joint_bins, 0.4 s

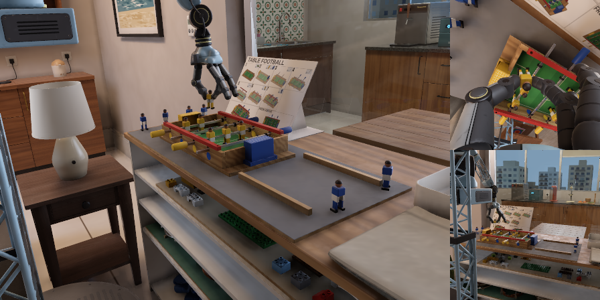R joints -44 56 -32 108 49 29 40, 674 186 159, 2 -7 -100, 50 -86 7, 15, tips 0 -19 175, 30 95 176, 0 19 177, -30 97 176. Torso joints 731. Base. Camera 53 -1098 420, 44 84 -32, 88 -48 -6

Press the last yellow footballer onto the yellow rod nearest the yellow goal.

124 140 114 132 148 130 187 0 128 128 128 128 128 128 128 128 128 128 128 128 128 128 128 128
